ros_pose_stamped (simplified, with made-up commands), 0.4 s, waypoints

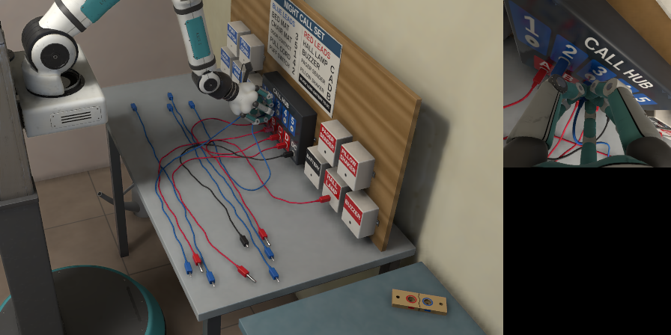R 673 8 136, 80 -2 -60, -21 -95 -25, 6, tips 0 -10 141, 5 -2 139, 6 8 141, -3 13 143, -12 -10 143. Base. Camera -97 -1507 1201, 35 72 -60, 92 -40 5
pose: {position: {x: 0.6734, y: 0.0083, z: 0.1364}, orientation: {x: -0.882, y: 0.149, z: -0.443, w: 0.065}}
gripper: {position: 0.0060}
thumb: {thumb_x: 0.0000, thumb_y: -0.0097, thumb_z: 0.1412}
index: {index_x: 0.0048, index_y: -0.0017, index_z: 0.1394}
middle: {middle_x: 0.0059, middle_y: 0.0077, middle_z: 0.1414}
ring: {ring_x: -0.0029, ring_y: 0.0134, ring_z: 0.1427}
little: {little_x: -0.0115, little_y: -0.0098, little_z: 0.1428}
base: {forward: 0.0000, left: 0.0000, turn_left: 0.000}

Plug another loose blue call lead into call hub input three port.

pose: {position: {x: 0.6804, y: 0.0089, z: 0.1365}, orientation: {x: -0.881, y: 0.150, z: -0.443, w: 0.065}}
gripper: {position: 0.0151}
thumb: {thumb_x: 0.0000, thumb_y: 0.0080, thumb_z: 0.1279}
index: {index_x: -0.0191, index_y: 0.0064, index_z: 0.1176}
middle: {middle_x: -0.0117, middle_y: -0.0161, middle_z: 0.1165}
ring: {ring_x: 0.0113, ring_y: -0.0153, ring_z: 0.1163}
little: {little_x: 0.0165, little_y: 0.0079, little_z: 0.1162}
base: {forward: 0.0002, left: -0.0001, turn_left: 0.000}
